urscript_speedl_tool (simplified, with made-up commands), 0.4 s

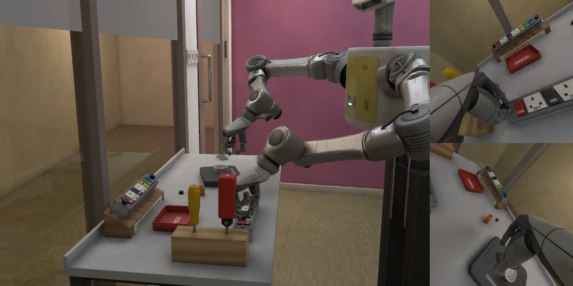R 68 393 1630, -4 99 13, -94 0 -35, 8, tips 17 33 122, 19 68 124, 7 47 80, -11 43 71. L 73 446 1131, 0 100 0, 100 0 4, 9, tips 16 -37 134, 26 -64 135, 6 -62 135, -11 -47 60. Base. Camera 1325, 0 21 98, 100 2 0

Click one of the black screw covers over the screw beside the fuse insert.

right: speedl(in_tool([0.000, 0.000, 0.000, 0.00, 0.00, 0.00]), a=5)
right: rq_move(235)
right: set_thumb([0.000, 0.000, 0.000])
right: set_index([0.000, 0.000, 0.000])
right: set_middle([0.000, 0.000, 0.000])
right: set_ring([0.000, 0.000, 0.000])
left: speedl(in_tool([0.006, -0.001, 0.043, -0.02, 0.00, 0.02]), a=5)
left: rq_move(255)
left: set_thumb([0.000, 0.000, 0.000])
left: set_index([0.000, 0.000, 0.000])
left: set_middle([0.000, 0.000, 0.000])
left: set_ring([0.000, 0.000, 0.000])
set_base([0.000, 0.000, 0.000])
